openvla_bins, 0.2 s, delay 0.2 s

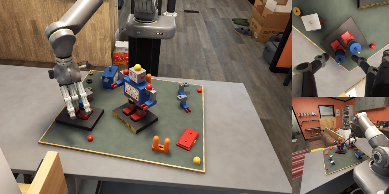R -316 8 1008, -6 80 59, 53 53 -66, 69, tips 0 -47 176, 30 124 158, 0 45 178, -30 123 158. Base. Camera 752, 5 -80 -60

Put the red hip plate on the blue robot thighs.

128 122 123 128 128 128 117 128 128 128 128 128 128 128 128 128 128 128 128 128 128 128
